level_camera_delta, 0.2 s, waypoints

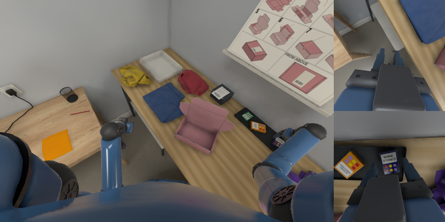R 693 750 285, 19 97 18, 69 0 -72, 73. L -212 665 350, 5 82 57, 100 0 -9, 28. Base. Camera 799, 0 83 55, 100 0 0

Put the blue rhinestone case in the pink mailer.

R500521500500500500489 L501500500500502500500 B500500501
